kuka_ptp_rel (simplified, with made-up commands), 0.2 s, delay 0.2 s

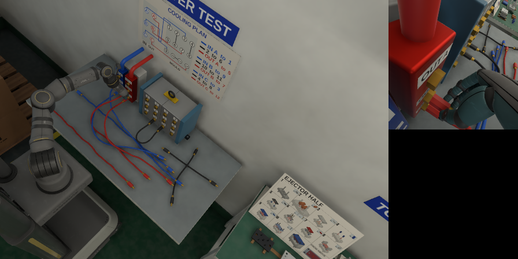R joints -60 80 -81 70 56 69 95, 597 135 121, 30 24 -92, -1 -97 -26, 10, tips 12 25 105, 19 49 106, 3 46 106. Torso joints 575. Base. Camera -61 -570 1392, 50 19 -84, 61 -77 19

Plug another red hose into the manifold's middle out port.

PTP_REL {A1 0.05, A2 0.00, A3 0.03, A4 -0.07, A5 -0.02, A6 0.01, A7 0.02}
GRIP(25.7)
SET_thumb({thumb_x -0.5, thumb_y -2.5, thumb_z 0.5})
SET_index({index_x -1.5, index_y 3.1, index_z 0.0})
SET_middle({middle_x 0.2, middle_y 2.2, middle_z -0.7})
SET_base({forward -0.3, left 0.0, turn_left 0.02})
